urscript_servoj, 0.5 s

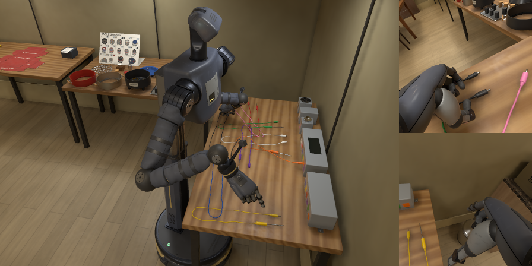R joints -8 46 18 132 43 -83 51, 440 -350 1143, 14 31 -94, 91 -42 0, 72, tips 15 -12 123, 15 106 124, 6 44 74, -10 40 66, -22 39 59. L joints -38 4 39 111 -7 -108 159, 12 501 882, -4 34 -94, 99 16 1, 12, tips 17 -28 106, 17 -66 108, 7 -43 74, -10 -41 66, -22 -39 60. Torso joints 892. Base. Camera 622 -1138 2032, -36 71 -60, 90 44 -1
servoj([-0.1446, 0.8097, 0.3168, 2.3103, 0.7547, -1.4481, 0.8887]) # right
rq_move(64) # right
set_thumb([0.015, -0.012, 0.123]) # right
set_index([0.015, 0.106, 0.124]) # right
set_middle([0.006, 0.044, 0.074]) # right
set_ring([-0.010, 0.040, 0.066]) # right
set_little([-0.022, 0.039, 0.059]) # right
servoj([-0.6624, 0.0611, 0.6767, 1.9329, -0.1138, -1.8810, 2.7693]) # left
rq_move(223) # left
set_thumb([0.017, -0.028, 0.106]) # left
set_index([0.017, -0.066, 0.108]) # left
set_middle([0.007, -0.043, 0.074]) # left
set_ring([-0.010, -0.041, 0.066]) # left
set_little([-0.022, -0.039, 0.060]) # left
set_torso([0.892])
set_base([0.000, 0.000, 0.0000])

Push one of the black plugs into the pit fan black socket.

rq_move(65) # right
set_index([0.016, 0.106, 0.124]) # right
servoj([-0.6489, 0.0660, 0.6761, 1.9128, -0.1185, -1.8939, 2.7717]) # left
rq_move(221) # left
set_little([-0.021, -0.039, 0.059]) # left
set_base([0.000, 0.000, -0.0001])
